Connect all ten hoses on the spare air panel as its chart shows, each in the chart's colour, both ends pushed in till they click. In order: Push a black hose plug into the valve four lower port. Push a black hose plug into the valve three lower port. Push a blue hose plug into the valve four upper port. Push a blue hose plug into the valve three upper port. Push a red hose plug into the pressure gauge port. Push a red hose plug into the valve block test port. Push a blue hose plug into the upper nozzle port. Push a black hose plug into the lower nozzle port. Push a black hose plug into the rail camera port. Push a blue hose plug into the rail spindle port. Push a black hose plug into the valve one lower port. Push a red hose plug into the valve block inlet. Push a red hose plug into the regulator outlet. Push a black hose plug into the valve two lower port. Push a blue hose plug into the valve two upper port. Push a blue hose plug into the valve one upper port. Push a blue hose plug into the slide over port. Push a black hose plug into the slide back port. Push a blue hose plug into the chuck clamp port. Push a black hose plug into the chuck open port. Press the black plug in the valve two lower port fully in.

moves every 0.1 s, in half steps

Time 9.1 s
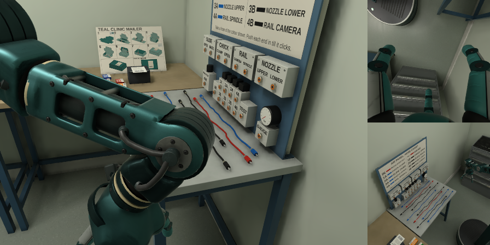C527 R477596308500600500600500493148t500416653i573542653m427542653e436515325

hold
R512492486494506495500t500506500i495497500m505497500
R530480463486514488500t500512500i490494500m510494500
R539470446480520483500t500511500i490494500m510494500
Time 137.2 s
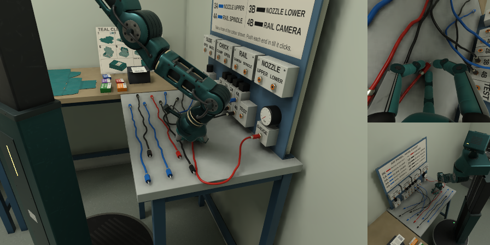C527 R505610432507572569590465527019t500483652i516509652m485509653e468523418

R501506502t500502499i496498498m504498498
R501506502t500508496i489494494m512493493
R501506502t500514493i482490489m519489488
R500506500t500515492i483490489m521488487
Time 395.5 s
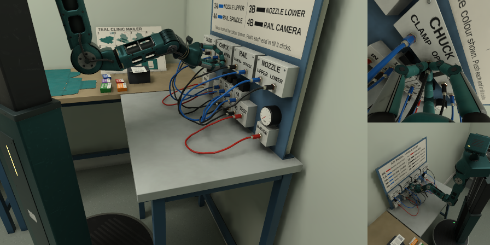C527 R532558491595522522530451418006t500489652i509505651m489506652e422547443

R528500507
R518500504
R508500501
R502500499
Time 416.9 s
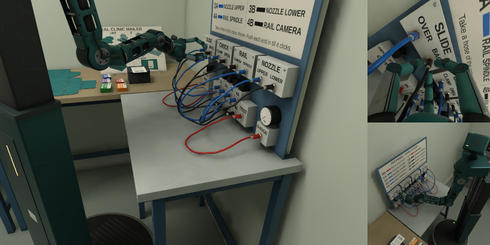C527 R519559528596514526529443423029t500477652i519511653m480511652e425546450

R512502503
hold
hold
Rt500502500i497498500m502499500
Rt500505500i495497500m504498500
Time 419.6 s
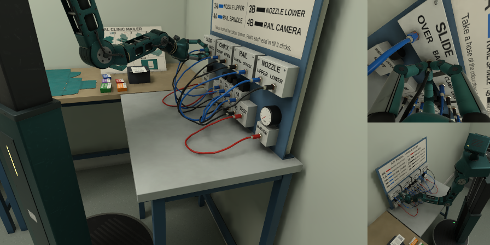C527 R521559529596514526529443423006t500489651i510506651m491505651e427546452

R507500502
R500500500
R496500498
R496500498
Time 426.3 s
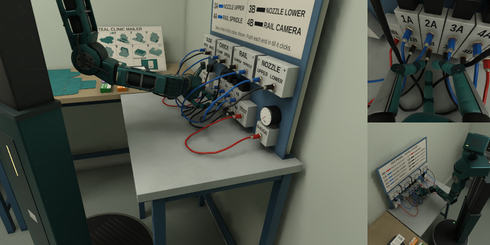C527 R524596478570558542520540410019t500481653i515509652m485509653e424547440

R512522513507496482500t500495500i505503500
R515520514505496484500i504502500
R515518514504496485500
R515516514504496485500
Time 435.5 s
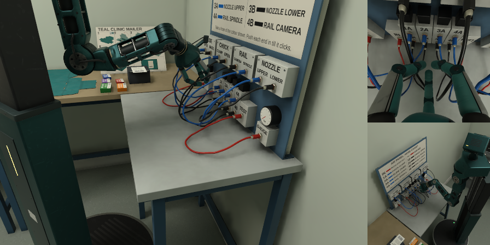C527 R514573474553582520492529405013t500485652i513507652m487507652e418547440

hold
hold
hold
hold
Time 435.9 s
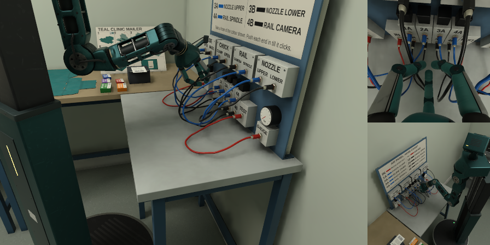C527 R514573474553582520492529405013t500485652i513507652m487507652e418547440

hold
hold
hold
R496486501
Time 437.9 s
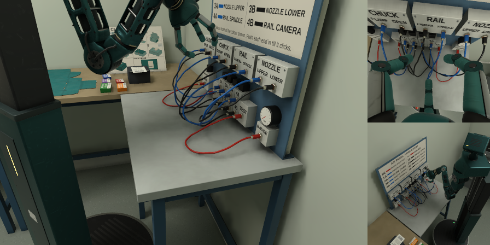C527 R511537452554581520495528404079t500451652i541524653m459524652e436545435

R502492439t500483500i516509500m484509500
R502494449t500483500i516509500m484509500
R503496460t500483500i516509500m484509500
R500500477t500484500i516509500m484509500
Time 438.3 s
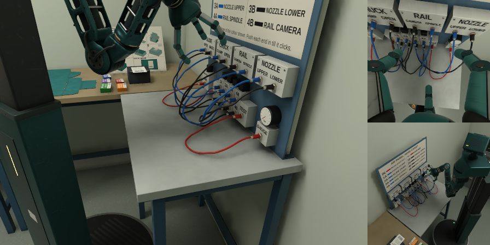C527 R511536442554582520496527404125t500429653i561535653m439535653e439543431

Rt500487501i514508500m486508500
R500500500t500492500i509505499
Rt500493499
Rt500497499
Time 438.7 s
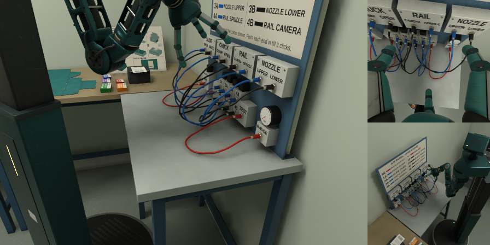C527 R511536441554582520495526404148t500416652i573542652m427542653e439543430

hold
hold
hold
hold
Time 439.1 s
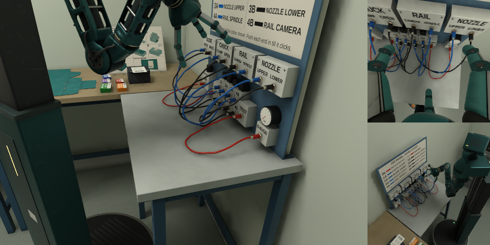C527 R511536441554582520495526404148t500416652i573542652m427542653e439543430

hold
hold
hold
hold
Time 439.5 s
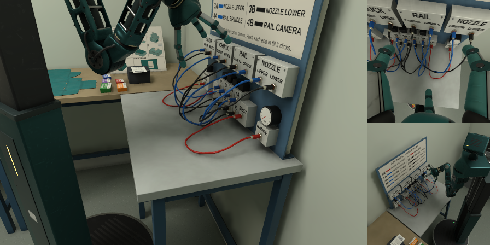C527 R511536441554582520495526404148t500416652i573542652m427542653e439543430

done
